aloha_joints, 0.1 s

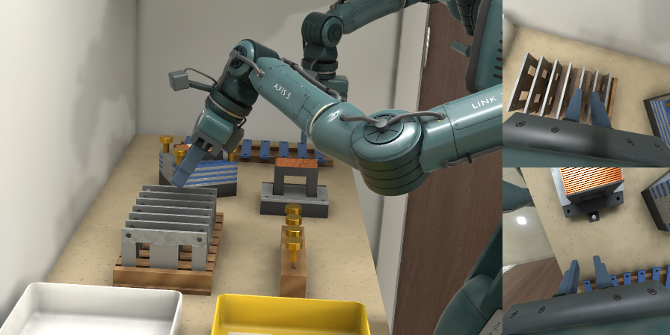R joints 66 97 -84 128 81 -74 -48, 289 -402 95, 0 0 -100, 98 -17 0, 27. L joints 64 -5 -68 70 32 -85 55, 565 -99 123, 49 -9 -87, -17 -99 0, 17. Torso joints 426. Base. Camera 646 1118 553, -15 -94 -32, -99 14 5
[1.115, -0.086, -1.182, 1.226, 0.556, -1.476, 0.964, 0.15, 1.148, 1.690, -1.472, 2.227, 1.409, -1.284, -0.833, 0.24, 0.426, 0.000, 0.000, 0.000]

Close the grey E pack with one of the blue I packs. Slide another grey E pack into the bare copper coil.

[1.125, -0.189, -1.196, 1.121, 0.532, -1.456, 0.983, 0.15, 1.157, 1.824, -1.532, 2.136, 1.457, -1.208, -1.061, 0.24, 0.424, 0.000, 0.000, 0.000]
